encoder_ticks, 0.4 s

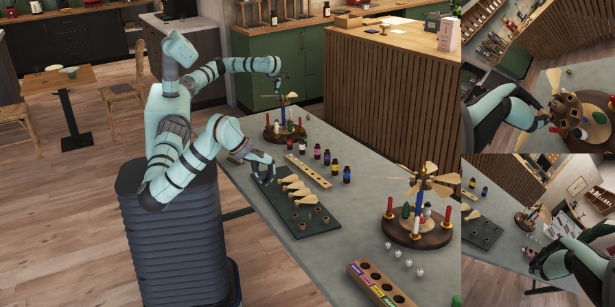R joints -20 75 67 110 125 -115 45, 320 -545 311, 0 0 -100, 100 -8 0, 0, tips 12 36 104, 18 44 105, 3 41 105. L joints 76 77 -57 99 114 -139 157, 522 409 220, -5 -1 -100, -30 -95 3, 2, tips 14 -30 104, 14 -50 104, 6 -38 53. Torso joints 228. Base. Camera 207 -1564 928, 2 89 -45, 99 -8 -10
1821,2901,2814,3300,3471,736,2562,0,12,36,104,18,44,105,3,41,105,2909,2926,1402,3174,3344,471,3834,2,14,-30,104,14,-50,104,6,-38,53,228,0,0,2048

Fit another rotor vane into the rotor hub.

1821,2901,2814,3301,3471,736,2562,0,13,40,103,18,42,104,3,40,104,2898,2919,1398,3168,3335,480,3827,0,15,-40,101,15,-40,101,6,-38,52,228,0,0,2048
